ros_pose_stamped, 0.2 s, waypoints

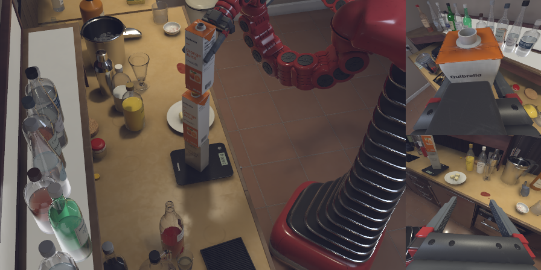R 648 -194 277, 30 84 -46, 94 -33 1, 80. L 478 513 580, 5 91 -40, 100 -5 0, 66. Camera -144 1464 1522, 35 -56 -75, -85 -53 0
right_pose: {position: {x: 0.6478, y: -0.1944, z: 0.2765}, orientation: {x: -0.695, y: -0.495, z: -0.428, w: 0.297}}
right_gripper: {position: 0.0800}
left_pose: {position: {x: 0.4775, y: 0.5126, z: 0.5801}, orientation: {x: -0.607, y: -0.577, z: -0.397, w: 0.377}}
left_gripper: {position: 0.0655}

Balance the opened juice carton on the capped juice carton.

right_pose: {position: {x: 0.6471, y: -0.1946, z: 0.2769}, orientation: {x: -0.695, y: -0.495, z: -0.429, w: 0.297}}
left_pose: {position: {x: 0.4962, y: 0.5100, z: 0.5710}, orientation: {x: -0.615, y: -0.570, z: -0.401, w: 0.370}}
left_gripper: {position: 0.0584}
